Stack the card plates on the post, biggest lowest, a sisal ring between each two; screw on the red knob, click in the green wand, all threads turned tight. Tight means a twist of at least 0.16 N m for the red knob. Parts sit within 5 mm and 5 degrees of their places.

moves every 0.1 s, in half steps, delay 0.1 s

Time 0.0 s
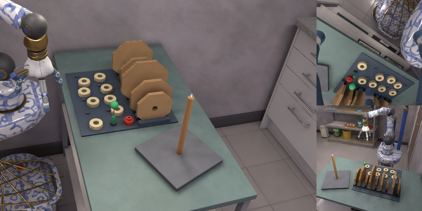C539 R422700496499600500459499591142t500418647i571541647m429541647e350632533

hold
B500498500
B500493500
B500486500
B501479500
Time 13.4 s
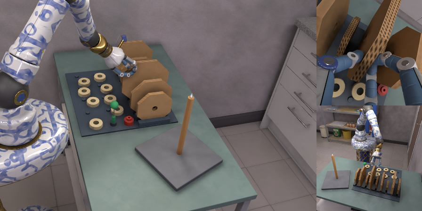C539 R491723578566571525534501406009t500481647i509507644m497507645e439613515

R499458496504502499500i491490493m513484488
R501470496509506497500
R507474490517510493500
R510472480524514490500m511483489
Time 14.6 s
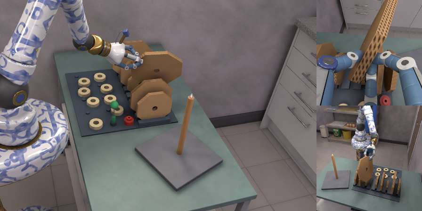C539 R500701561585542533510548413009t500481647i509506643m497506645e435603502

R520470456531518488500i492491494m509482490
R520470456531518488500
R520468454530518490500
R520468454530518490500
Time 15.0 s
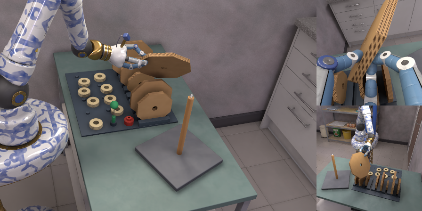C539 R504694553591530530504565424009t500481647i509506643m497506645e436602500

R521470452529518488500i493491494m508481490
R519470451529518488500
R519470449531518488500
R519470449531518488500
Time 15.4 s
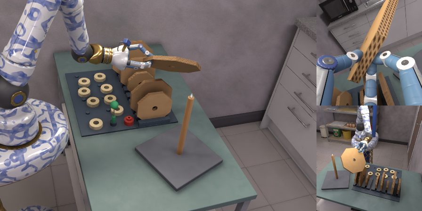C539 R509687542596517523500580441009t500481647i509506643m497506645e437602497

R518474449531518488500
R516478448531518488500t500521489i494491495m507481490
R516482448529516488500e521506494
R516486448528516490500
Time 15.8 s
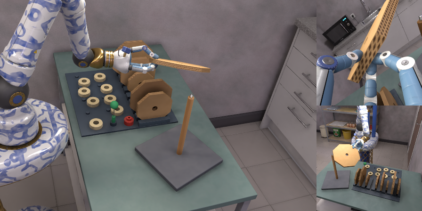C539 R514681529599504512501593464009t500481647i509506643m497506645e440602496

R515494450530518490500
R512498453531518488500
R513502456531518488500
R513508458528518490500
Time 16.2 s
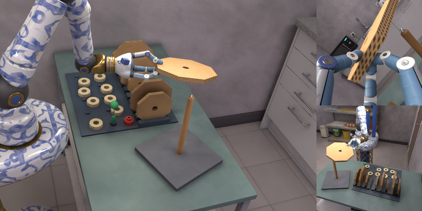C539 R517680518600496498504599487009t500481647i509506643m497506645e445605496

R510508466524514490500
R508508475517510493500
R504504487509506497500i495490496m507481491
R501500496
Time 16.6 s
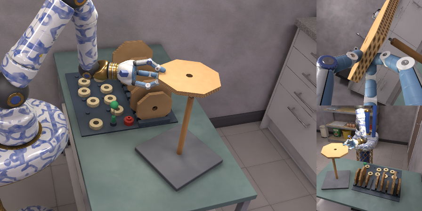C539 R519681512599492490508600499009t500481647i509506643m497506645e449608498

hold
hold
R508510488503500503500
R516520474507500506500
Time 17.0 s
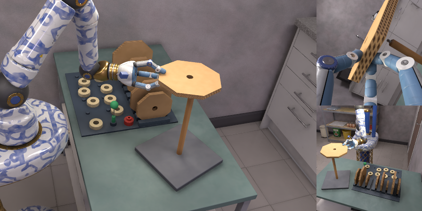C539 R519682512599492489508600500009t500481647i509505644m497506645e450608497

R518524468508502509500
R517524472508502509500
R510524482
R504526493
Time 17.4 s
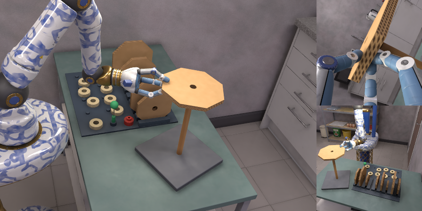C539 R523688505599499488502600506009t500481647i510505644m497506645e453610496

R502526501
R498524501t500517492i496494497m507489494
R494516500t500506498i499497499m502495498
R489510501t500499500i501500500m499500500
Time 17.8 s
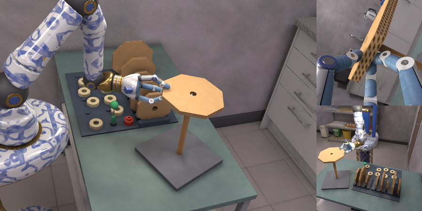C539 R523693506599499488502600506009t500481647i510506644m497506646e456614498

R494510500t500499500i501500500m499500500
R502510501t500499499i502501500m498501500
R502512501t500499499i502501500m498501500
R500518500501498502500t500495499i506503501m492503500
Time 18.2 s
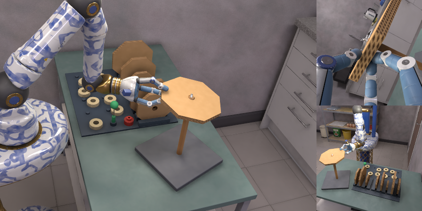C539 R523695506599499488502600506014t500477647i512507644m495508646e458616500

R502534501501498511500t500489499i512507502m481508500
R504552499500500521500t500492500i512507502m482507501
R504566501501500525500t500498500e519514491
R504574501500498529500t500503500m494501501
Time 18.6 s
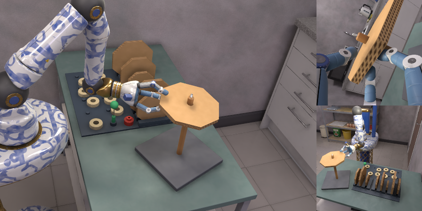C539 R523705506599509489491599506039t500468647i522513646m479514646e461619500

R504574501501498532500
R504574501501498532500
R504578499500498529500
R504580499501498525500
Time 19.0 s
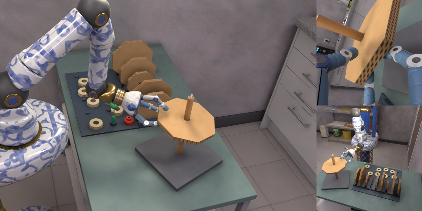C539 R524722506595531490469595505041t500471647i525514646m475514647e466623499

R502582501501500517500
R500584500
R500586500
R498584499e538582513
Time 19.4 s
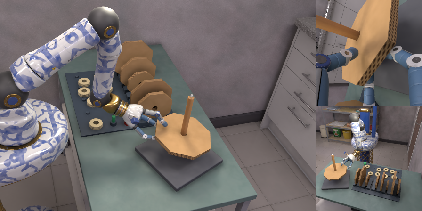C539 R524741506591540489460592505041t500471647i525515646m475514647e474638503

R498572499
R498558499
R498532499
R500508500
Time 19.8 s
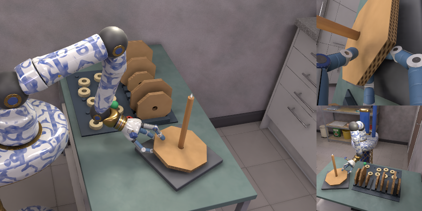C539 R524756506591540490460592505041t500471647i525515646m475514647e478651505

hold
hold
Rm500500499
R496500499
R476498503
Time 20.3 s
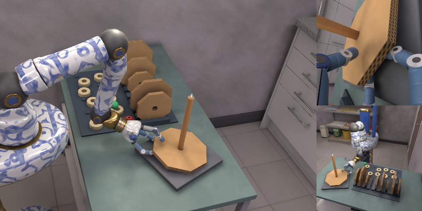C539 R524756506591540490460591505041t500471647i525515646m475514647e478651505

R454494507501500502500
R443492508502500509500
R441494507504502516500
R435494508507506525500
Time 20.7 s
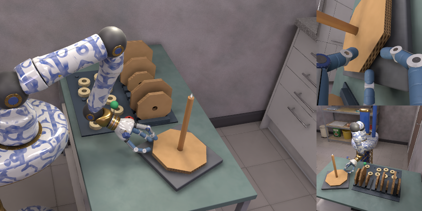C539 R514755507589545490456589506041t500471647i525515646m475515646e476647507

R427494507509508532500
R424492508510508535500m500500501e488442471
R426492511510508536500t500497500i503501500m497501501e487440467
R427490513509508538500t500491500i507504500m493504500
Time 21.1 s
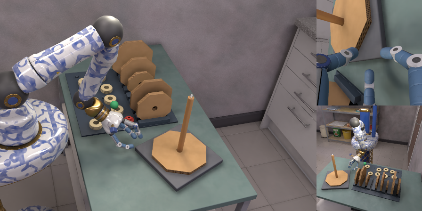C539 R497754508575565489437576514042t500471647i525515646m475515647e473635502

R430490517509508538500t500486500i512507500m488507500
R433488522509508538500t500486500i513507500m487508500
R436488527509506538500i509505500
R439490530509506538500m495503500
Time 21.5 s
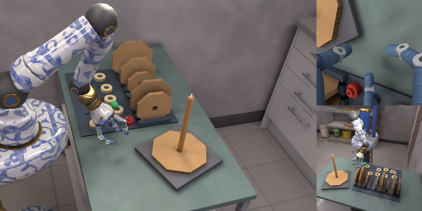C539 R481753512554584490419555522070t500456647i537521647m463522647e468623496

R443490535511508539500t500498500
R447492543511508539500
R449496545512508537500
R451500550512508537500e512504481
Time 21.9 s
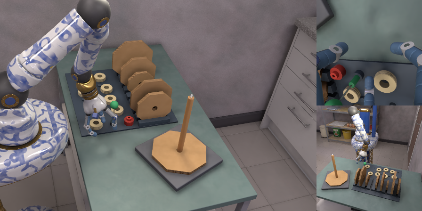C539 R468751520528596493409529530076t500454647i540523647m460523647e464617491

R455504551510506536500
R465506546509506532500
R474506536507504525500
R486502519504502514500
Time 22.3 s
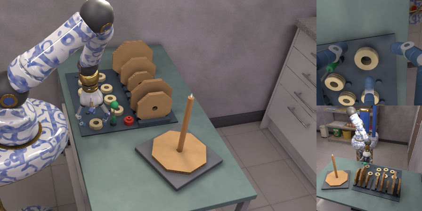C539 R457752530504600498407504536076t500454647i540523647m460523647e470622488

R496500505503502505500
hold
hold
R501522498
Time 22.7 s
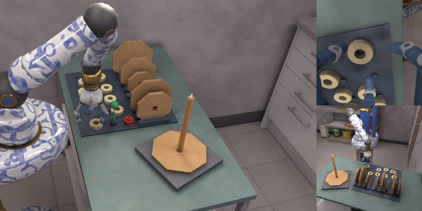C539 R456753531500600499407500537076t500454647i540523647m460523647e471622487

R501542496t500503500i498499500m502498500
R502544499500498500500t500509500i493496500m507496500
R500536500t500502500i498499500m502499500
R500522500t500505499i493496499m507496499
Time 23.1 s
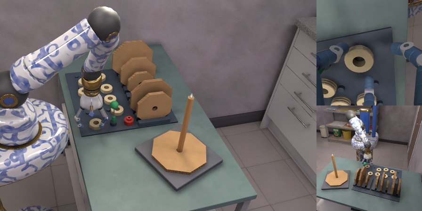C539 R457761531500600499407500536067t500459647i536521647m463521647e473628493

Rt500504500i497498500m503498500
Rt500505500i496498500m504497500
Rt500501500i499500500m502499500
R500494500t500503499i495497499m507496498
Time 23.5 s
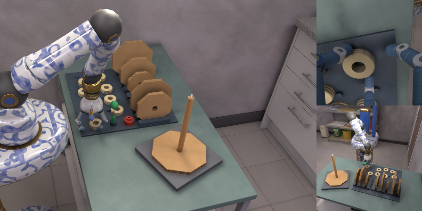C539 R456762531500600499407500536061t500461647i532519646m466520647e473629493

R501474498500504500500t500506498i493496498m509494497
R502448494500510500500
R515428479501522498500t500508498i494497499m507492498
R528416463501532496500e464434424
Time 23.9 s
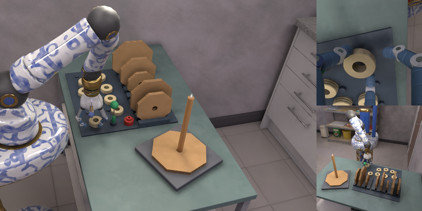C539 R457755530500600499409500542054t500462646i526515645m470521646e469620487

R541414454501534498500i498499500
R549416454499532498500m506491499
R556416459499532498500
R562416462499530498500
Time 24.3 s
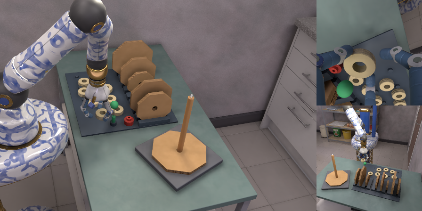C539 R467736520503600499422503563052t500462646i524514644m470521646e459607468

R567418466501530498500t500507499m505490498
R571420471501530498500
R572420476499530498500
R575420481499530498500
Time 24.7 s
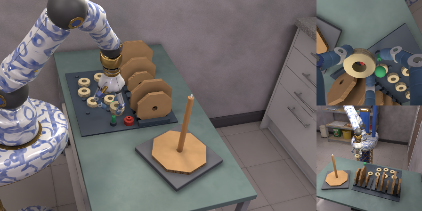C539 R482718514505600499439504579052t500462647i524514644m469520647e450601459

R578424484501530498500
R582426485501530498500e502502488
R583428488499530496500e510508495
R587430489499530496500
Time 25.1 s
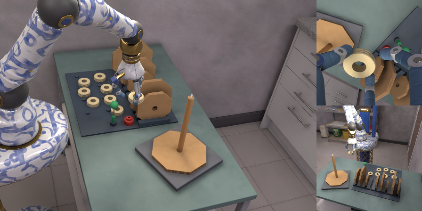C539 R501699511506600497461505592052t500462647i524514644m469520647e449601456

R590434492499532496500
R592440492499532498500
R597448492499532496500
R601456491499532496500
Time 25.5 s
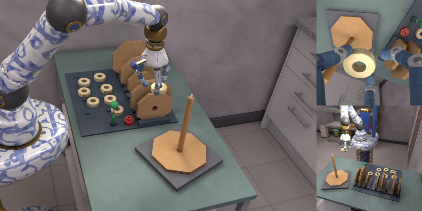C539 R521686510508600495484506599052t500462647i524514644m469520647e457606459

R603466489499532496500m505490498
R604480488499530496500
R589494487499526496500
R566504489499520496500
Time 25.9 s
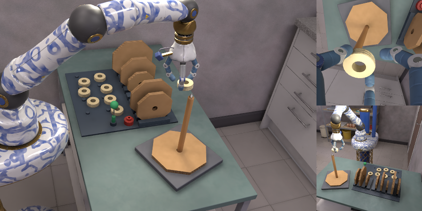C539 R541680508508599494504506600052t500462647i524514644m468519647e470617466

R536506492
hold
hold
hold
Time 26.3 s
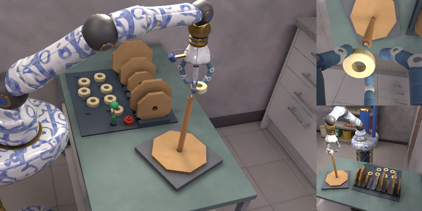C539 R547681507509599493511506599052t500462647i524514644m468519647e473620468

R485510500
R471522500
R475530499e491488481
R492534500
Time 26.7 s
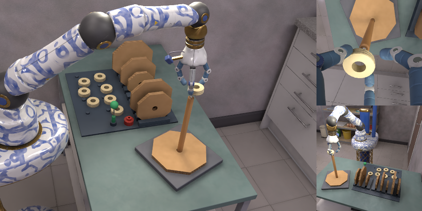C539 R543685507510599493511506599052t500462647i524514644m468519647e470618465

R500536500
R500534500
R498532499497500495500
R500534500494500492500
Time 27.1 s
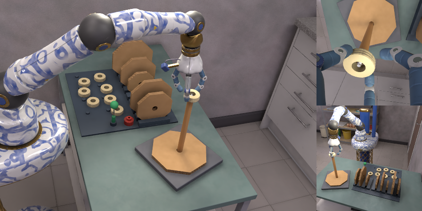C539 R543692507510599493511506599052t500462647i524514644m468519647e471618464

R499542502486502483500
R499554504480502475500
R497556503479500473500
R498556501479498473500
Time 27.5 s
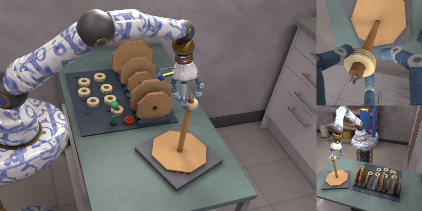C539 R543704507526594480513517598052t500462647i524514644m468519647e469616469

R498558501484498478500
R498558501489500486500e511514520
R499570502
R502584501499500498500
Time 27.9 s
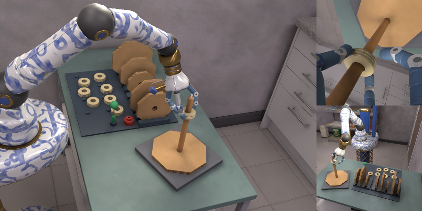C539 R543718507537589472515523596052t500462647i524514644m468519647e471619475

R500588500
R500588500
R500588500
R500584500t500506499m504494498e528548513
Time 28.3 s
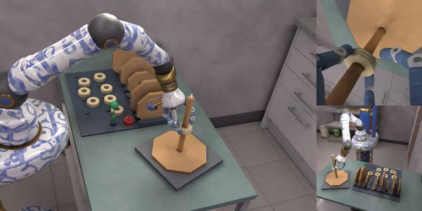C539 R543738507537588472515524596052t500461647i524514644m468519647e477629479

R500574500t500502500m501498500
R500560500t500499500m499500500
R500534500t500499500i501501500m499500500
Rt500498500i502501500m498501500
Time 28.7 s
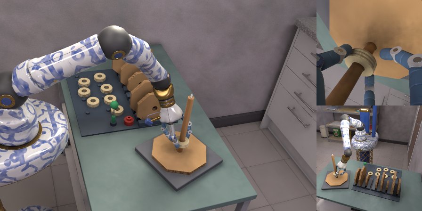C539 R543751507537589472515524596054t500460647i524514644m467519647e481637482

Rt500498500i503502500m498501500
Rt500495500i508504501m495502500
Rt500493500i513507502m493503500
Rt500496500i512507502
